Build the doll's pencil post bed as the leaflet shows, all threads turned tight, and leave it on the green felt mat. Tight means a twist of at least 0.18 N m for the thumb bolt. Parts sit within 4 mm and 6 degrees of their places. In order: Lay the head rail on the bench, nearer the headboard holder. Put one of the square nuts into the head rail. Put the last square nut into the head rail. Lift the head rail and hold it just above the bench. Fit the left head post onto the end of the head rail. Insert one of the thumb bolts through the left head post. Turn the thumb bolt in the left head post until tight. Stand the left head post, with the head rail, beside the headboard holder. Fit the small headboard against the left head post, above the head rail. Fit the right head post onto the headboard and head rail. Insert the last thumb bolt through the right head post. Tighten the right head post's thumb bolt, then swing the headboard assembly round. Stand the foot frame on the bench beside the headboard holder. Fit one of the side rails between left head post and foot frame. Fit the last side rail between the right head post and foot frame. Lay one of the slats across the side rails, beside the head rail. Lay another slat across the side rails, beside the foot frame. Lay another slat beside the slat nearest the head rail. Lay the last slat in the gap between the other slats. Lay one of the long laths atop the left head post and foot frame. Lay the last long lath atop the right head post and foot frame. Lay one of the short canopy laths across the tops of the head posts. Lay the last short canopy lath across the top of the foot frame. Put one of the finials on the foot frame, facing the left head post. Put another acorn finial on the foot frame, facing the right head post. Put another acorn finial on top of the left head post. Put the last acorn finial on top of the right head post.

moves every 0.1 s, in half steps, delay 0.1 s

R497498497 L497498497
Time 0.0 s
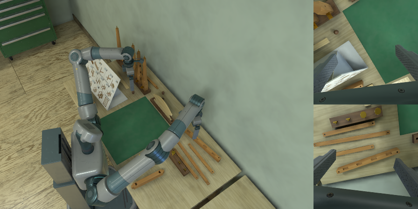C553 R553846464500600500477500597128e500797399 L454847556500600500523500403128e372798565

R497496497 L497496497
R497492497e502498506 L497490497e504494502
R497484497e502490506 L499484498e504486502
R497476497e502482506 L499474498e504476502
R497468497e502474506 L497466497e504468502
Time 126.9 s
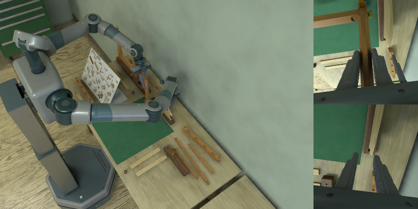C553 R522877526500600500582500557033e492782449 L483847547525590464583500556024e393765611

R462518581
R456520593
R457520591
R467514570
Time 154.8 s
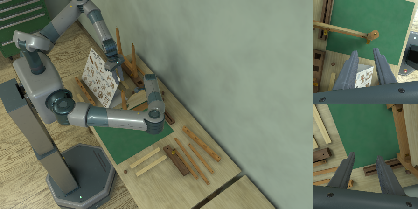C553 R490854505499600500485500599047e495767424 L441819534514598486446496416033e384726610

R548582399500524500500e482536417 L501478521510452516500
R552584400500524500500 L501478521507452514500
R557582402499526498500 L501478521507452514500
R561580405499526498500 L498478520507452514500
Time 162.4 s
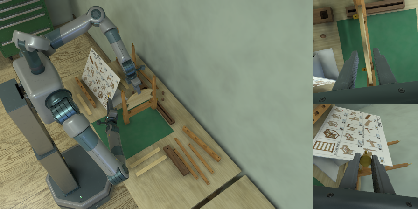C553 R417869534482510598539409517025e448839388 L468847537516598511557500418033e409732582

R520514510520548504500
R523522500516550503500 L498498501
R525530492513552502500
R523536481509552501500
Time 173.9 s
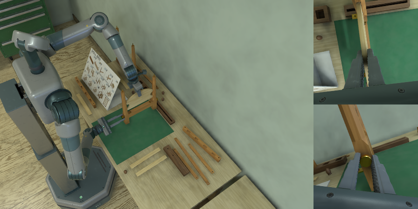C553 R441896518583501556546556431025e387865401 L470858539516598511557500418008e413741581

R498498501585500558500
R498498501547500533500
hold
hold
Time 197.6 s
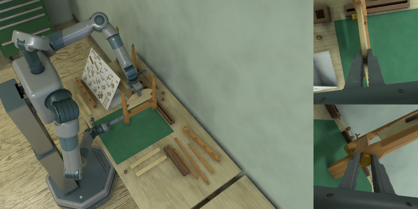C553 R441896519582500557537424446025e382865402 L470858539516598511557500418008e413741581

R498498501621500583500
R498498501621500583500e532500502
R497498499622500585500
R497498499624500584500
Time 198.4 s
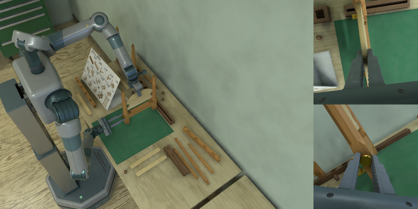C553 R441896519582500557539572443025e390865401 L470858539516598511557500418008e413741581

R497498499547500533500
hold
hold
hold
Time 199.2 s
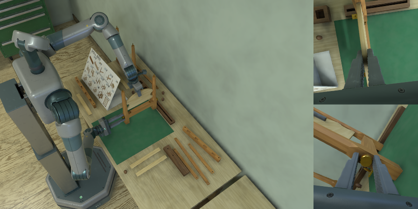C553 R441896519582501557523591466035e391865401 L470858539516598511557500418008e413741581

R497498499383500417500
R497500499379500417500e484502501
R497500499378500415500
R498498501378500415500
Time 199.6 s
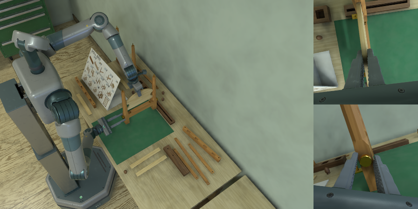C553 R441897519582500557553535423035e389865401 L470858539516598511557500418008e413741581

R498498501378500415500
R496498501378500415500
R498498501378500415500
R497498499378500415500e477498501
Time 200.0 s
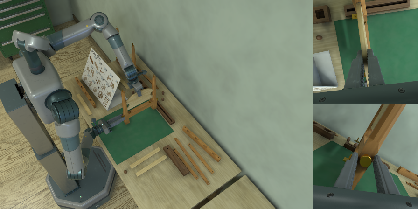C553 R441896519582500557550454427035e385866402 L470858539516598511557500418008e413741581

R498498501384500419500
R498498501415500442500
R498498501459500472465
R497498499520500514500
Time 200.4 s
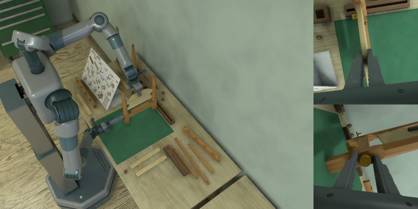C553 R441896519582500557521407470035e381865402 L470858539516598511557500418008e413741581

R497498499569500548500
R497498499602500571500
R497498499616500581500
R497498499621500583500
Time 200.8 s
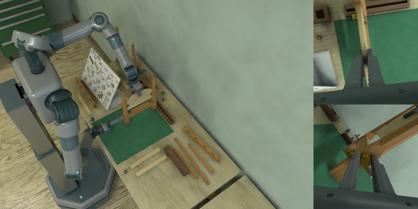C553 R441896519582500557541431441025e382865402 L470858539516598511557500418008e413741581

R498498501622500585500
R498500501624500584500e530502502
R498500501624500584500
R497500499622502585500
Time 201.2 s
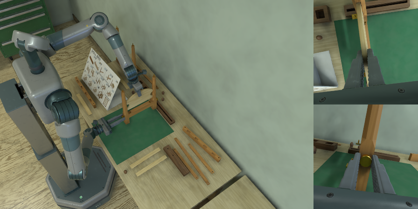C553 R442896519582500557557507418025e387865401 L470858539516598511557500418008e413741581

R498498501622500585500
R498498501622500585500
R496500501616500579500
R496498501583500558500e518500504
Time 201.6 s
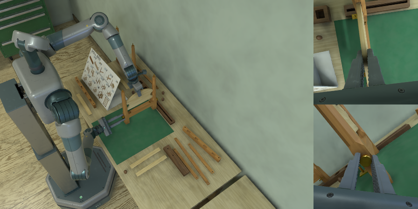C553 R442896519582500557535579449025e390865401 L470858539516598511557500418008e413741581

R496498501547500533500
hold
R497498499
hold
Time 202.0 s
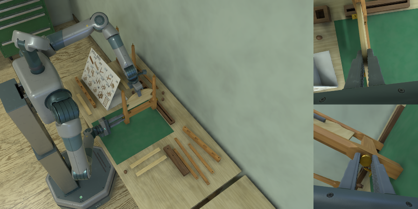C553 R441896519582501557518595474025e392865402 L470858539516598511557500418008e413741581

hold
R497498499464500474510
R497498499425500447500
R498498501394500426500
R498498501383500417500
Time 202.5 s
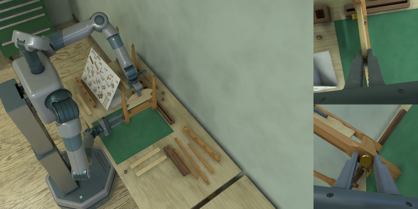C553 R441896519582501557527587460035e392865401 L470858539516598511557500418008e413741581

R498498501378500415500
R498498501378500415500e484502501
R496498499378500415500
R498498501378500415500
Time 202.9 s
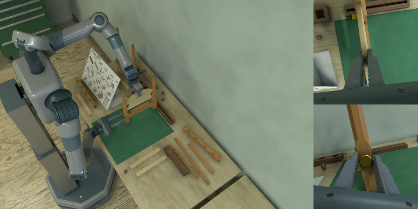C553 R441896519582500557555524420035e388865401 L470858539516598511557500418008e413741581

R498498501378500415500
R498498501378500415500
R497498499378500415500
R497500499384500419500e477498501
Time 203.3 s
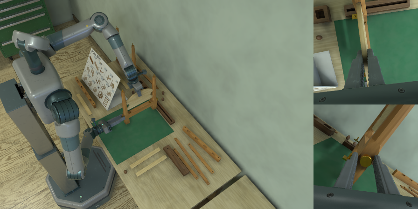C553 R441896519583500556547445431035e384866402 L470858539516598511557500418008e413741581

R498498501415500442500
R498498501459500472465
R498498501520500514500
R497498499569500548500
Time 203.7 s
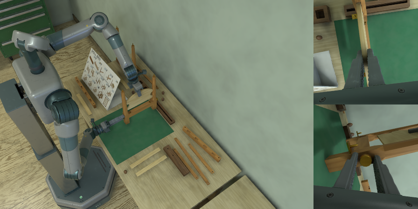C553 R441896519582500557519406471034e381865402 L470858539516598511557500418008e413741581

R497498499602500571500
R497498499618500580500
R498498501624500584500
R498498501624500584500
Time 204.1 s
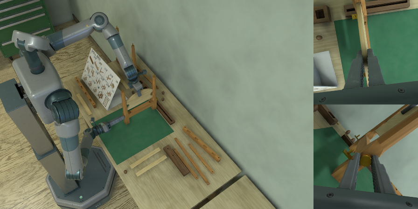C553 R441896519582500557545438435026e384865401 L470858539516598511557500418008e413741581

R498500501624500584500
R498500501622500585500
R498498501623500587500e530500500
R498498501625500586500
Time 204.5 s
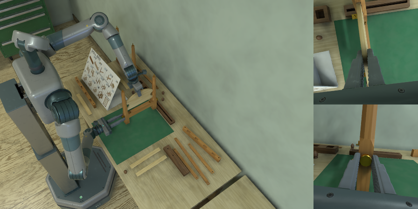C553 R441897519582500557556517419026e387865402 L470858539516598511557500418008e413741581

R498498501625500586500
R498500501618500580500
R498498501585500558500
R498498501547500533500
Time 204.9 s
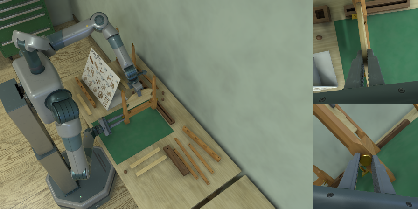C553 R441897519582501557530584455026e391865402 L470858539516598511557500418008e413741581

hold
R498498501
hold
R498498501503500501500
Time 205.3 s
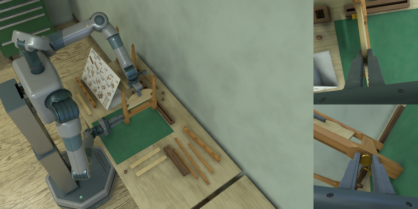C553 R441897519582501557518595474025e392865402 L470858539516598511557500418008e413741581

hold
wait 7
R498498501500500500521
hold
hold
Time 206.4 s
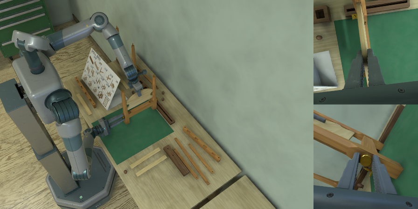C553 R441896519582501557517595474043e392865402 L470858539516598511557500418008e413741581

hold
R492498496
R481498487
R478492474
R488476458501498496500
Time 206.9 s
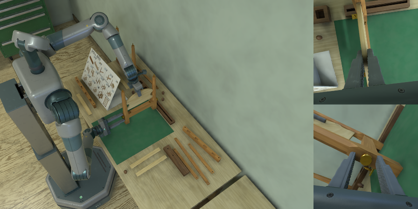C553 R440896518582501557517595474046e392865401 L470858539516598511557500418008e413741581

R516454448503496490500
R554434448504494486500
R585418452503494484500 L497498499
R603410454502492482500e595458438
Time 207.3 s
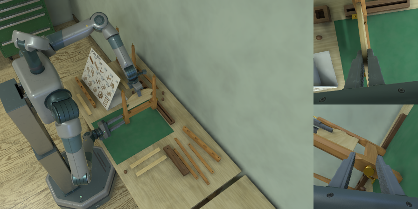C553 R444889510581496559522594476046e394862393 L470858539516598511557500418008e413741581

R604404458502492482500e599452439 L497492499
R602398459502490480500 L496480499
R597392463500490481500 L489470491500508500500
R591386465499488479500 L475468477500520500500
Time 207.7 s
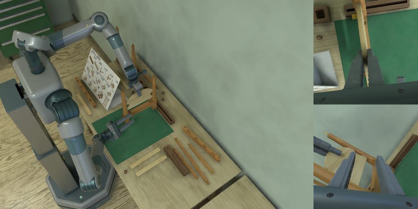C553 R461874503577488563532592478046e410855382 L470857539516598511557500418008e412741581

R585378469497488478500 L461470460499534498500
R577374472496486476500 L449474450499542498500
R569370474493484473500 L445482445500546500500
R562366479490482472500e596398446 L443488444501548502500
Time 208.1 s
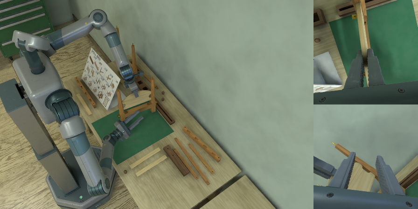C553 R476855498570481568545587479046e424843372 L464854532518598508541500409008e411737582

R555364481486482471500e594386449 L442492442501548502500
R550360485483480468500 L442494442500550500500
R540366488478480465500 L440494442498550501500e504490486
R531376492473478465500 L440494442498550501500e505490484
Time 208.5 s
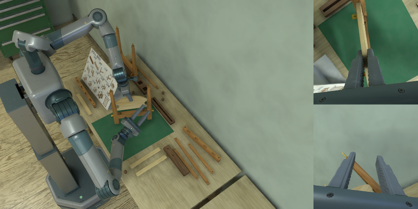C553 R485833495559476577560576478046e439825363 L456853523519598503514500401008e411735581

R523394494471480464500 L440494442500548500500
R520412495467482465500 L440494442500548500500
R518434496465484465500 L440494442500550500500
R518450496463486466500 L440494442499550503500
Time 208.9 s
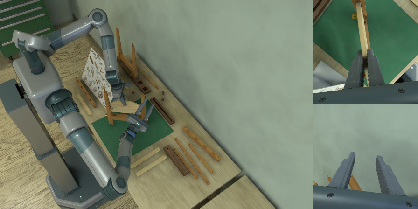C553 R490817493545480587577559474046e450803356 L447853513519598497486500401008e412733578

R521468495461486467500 L440494442500550500500
R525480493462488469500 L440494442500548500500e512496466
R532494489460490469500 L439492440500548500500e512492462
R535506486459492472500 L439494440498548501500e512490460
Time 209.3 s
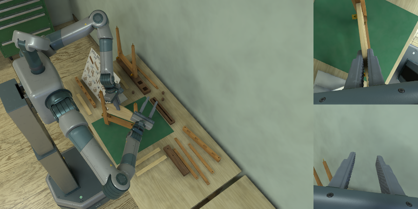C553 R494812493536492593588537470046e454786353 L438853504517598492458500409008e414733574

R542516481457494472500 L439494440498550501500e512494462
R549524477455496473500 L441494444499550498500e513516476
R558532472455496473500 L439494445500548500500e514530485
R563538468454498476500 L442496448500546500500e514528480
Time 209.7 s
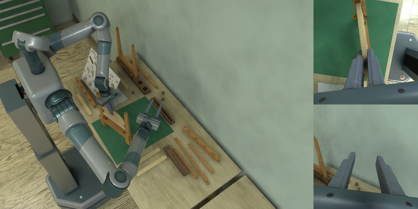C553 R502815489532509594593515467046e455776352 L428853494514598487434500424008e416732569

R571546461452498478500 L450498454498540501500
R576550455451500481500 L462504464497532499500e510526486
R582554449452500483500 L473510476497520499500e509536495
R586558443450500483500 L483518489e507548508
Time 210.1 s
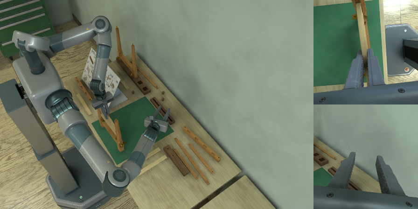C553 R514823483533530589594494467046e456772351 L421854487511598484419499441008e418737566

R589562438451500485500 L490518497e505544509
R591566431449500488500
R591568425449502492500
R590568418447502495500 L496496499500502500500
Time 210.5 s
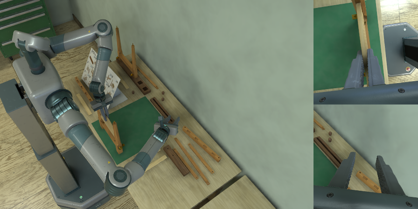C553 R529833473536550578593478471046e457775353 L420858486511598483418499443008e419744567

R587570413447502499500
R583570410448502501500
R576572408447500505500
R570570408448500509500
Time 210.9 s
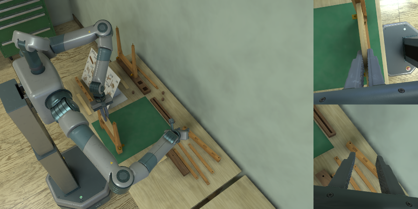C553 R544845459537570561593470478046e460781357 L420858486510598484417499444008e419744567

R559568408450500513500
R549564409451500517500
R537562411452498521500
R524556416453498524500
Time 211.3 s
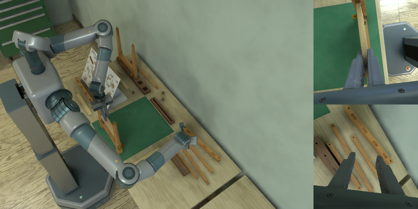C553 R554857444530587539595472487046e465788364 L420858486510598483417499444008e419744567

R513552421455496528500
R505546427457496529500
R499540435462496530500
R496532444465498527500
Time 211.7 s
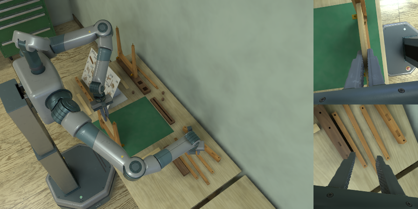C553 R557866431515597517599486495046e472793375 L420858486510598483417499444008e419744567

R493524456472498522500
R493516468479498518500
R493508479487498511500
hold
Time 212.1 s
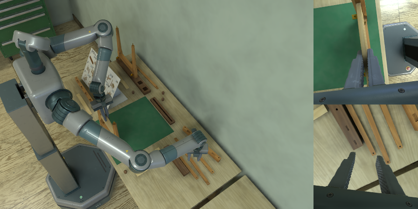C553 R557870424502600502600498498046e478795385 L420858486510598483417499444008e419744567

R494498496496500501500
hold
hold
L496494501
hold
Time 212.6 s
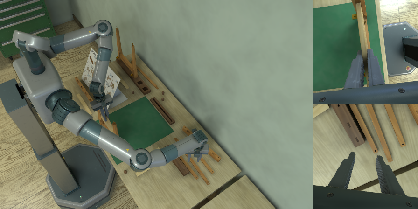C553 R557871423500600500600500498046e479795387 L420858486510598483417499444008e419744567

hold
hold
hold
hold
L496498501500500500525
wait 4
